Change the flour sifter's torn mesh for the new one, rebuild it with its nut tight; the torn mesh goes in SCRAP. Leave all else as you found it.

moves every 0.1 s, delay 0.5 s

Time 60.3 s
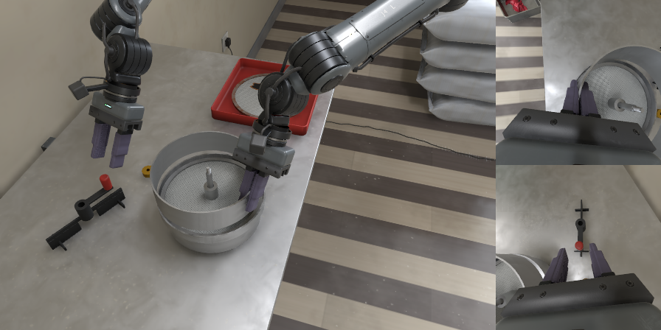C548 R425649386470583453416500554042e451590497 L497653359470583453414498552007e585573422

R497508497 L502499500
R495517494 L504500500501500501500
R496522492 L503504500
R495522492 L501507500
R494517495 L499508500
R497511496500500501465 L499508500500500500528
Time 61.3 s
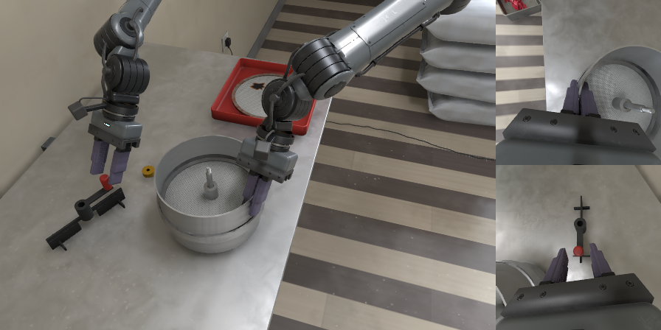C548 R423658383470583453416500554042e453591493 L498656359469583453414497552007e585574422

hold
hold
hold
hold
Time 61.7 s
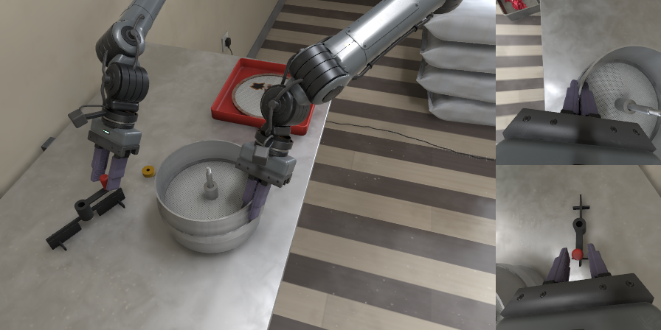C548 R422661382469582453416499554028e455591491 L498659359470583453414498552011e583575424

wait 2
R500501501
L501500501
hold
R500501501500500500500
hold
R500499501 L500498501
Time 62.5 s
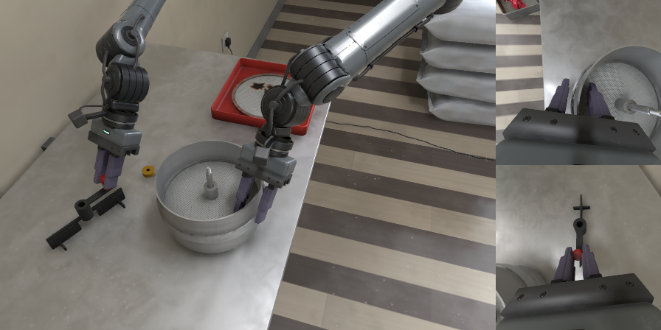C548 R422661382469582453416500554018e455591491 L498659359469583453414497552035e583575424

R502488501e499502504 L502488504
R505474500 L507476507
R509462498 L516469508499500499500
R513454499500501500500 L525468510
R516452500 L536475510499500500500
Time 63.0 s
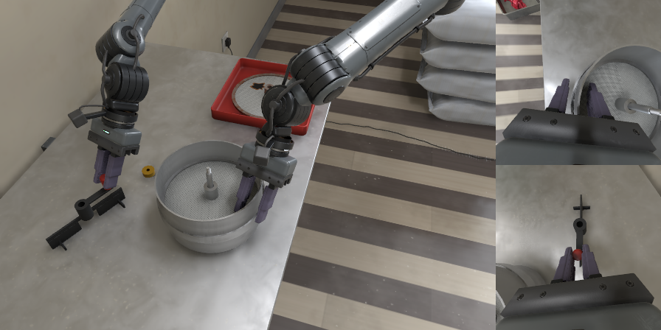C548 R422661382469582452416500554018e455591491 L498659359469583453414498552035e584576424

R520453500500501500500 L546483509
R527459500500502500500 L551488508e554507490
R534467500 L552489507500499500500
R542475501500501500500e520511485 L553491507499499499500
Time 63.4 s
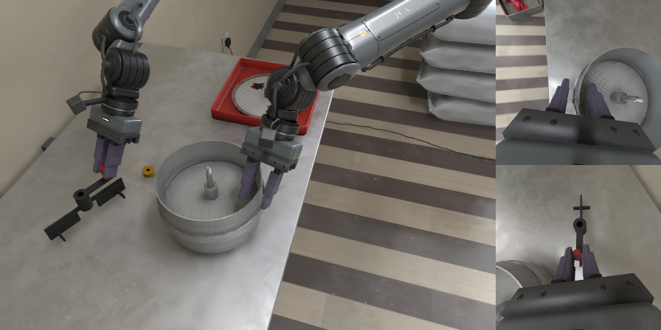C548 R424651382469582452416500554018e453591493 L501650362470583452414498552035e594574417

R548482501500501500500 L550491507
R549489501 L541492506
R547491500500501500500e545522478 L531495504500500500500
R548494500e567532481 L517498503
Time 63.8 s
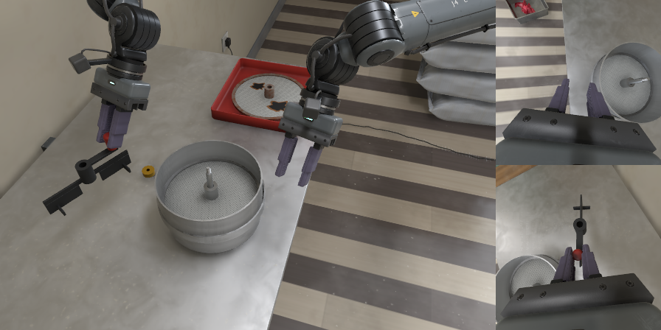C548 R433631383468582453417500556018e453590492 L520641367469582451414499552035e617576410

R553499501500502499500e570532490 L507499501
R553501503e553523500 L501500500
R550500503501501501500e534515506 L499500500
R544499501501501501500e520510506
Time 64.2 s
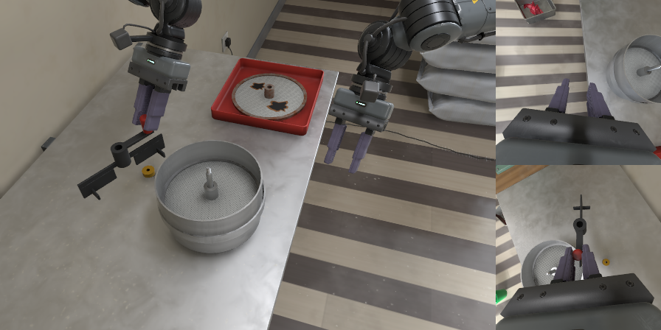C548 R450623383467582453418500557018e463595485 L539637369470582450414500551035e638576409

R536500501500501500500
R522500501
R508500500
hold
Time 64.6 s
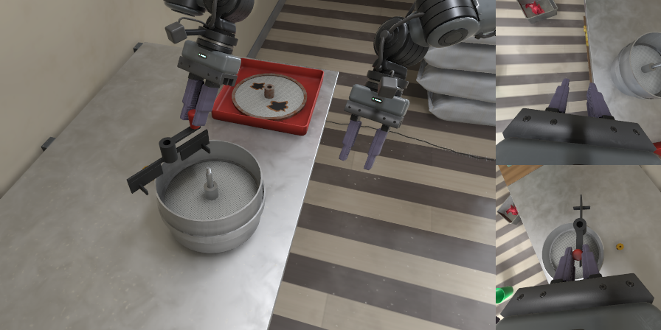C548 R475621384467582454419500559018e490608480 L546636370470581450414500551035e642575410

hold
R498507502
R495515504
R494520505499500499500
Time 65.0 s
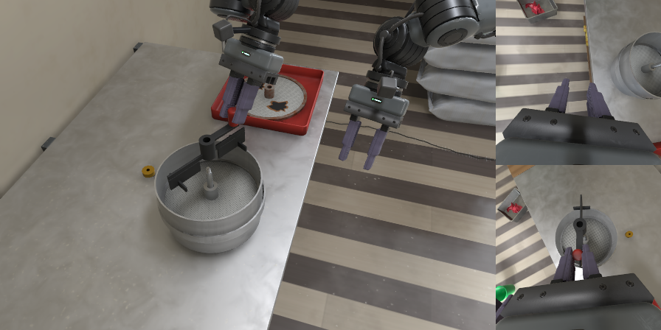C548 R491621385465582455420499560018e496611482 L546636371470582450414500551035e642575410

R495521504
R498520502
R499517501
R500513500
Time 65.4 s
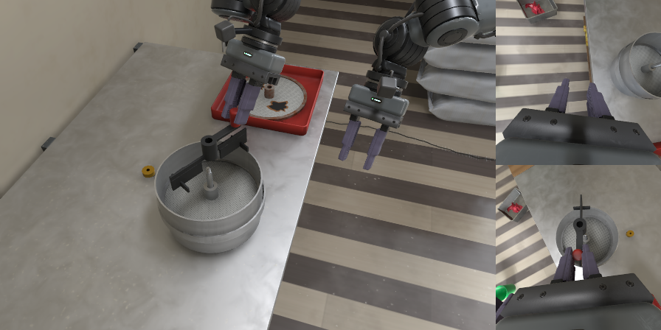C548 R491622385466582455420499560018e496611482 L546636370470581450414500551035e642575410

R500510500
R500505500
hold
hold
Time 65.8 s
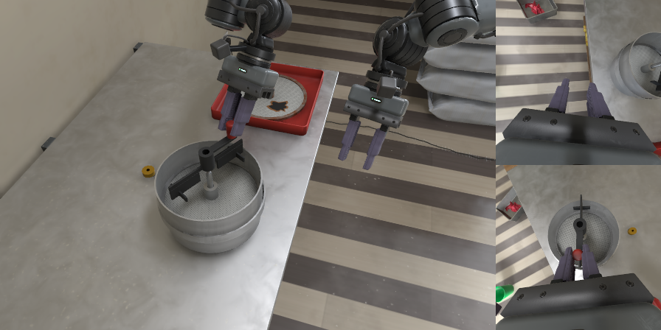C548 R489630387466582454420500560018e485610487 L546636371470582450414500551035e642575410

hold
R500509500
R500517500
R499517500
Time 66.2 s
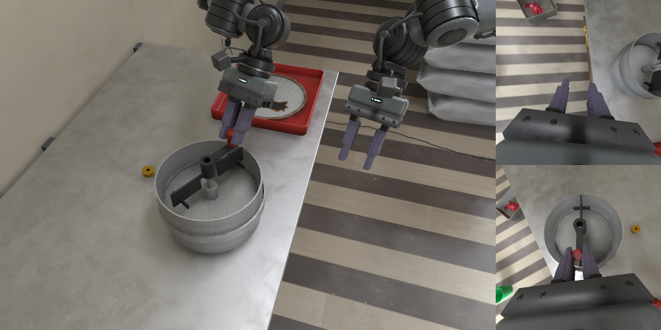C548 R489636387466582454420501560018e480608488 L546636371470581450414500551035e642575410

R499515500500500500524
R500510500
R500505500
R500503501
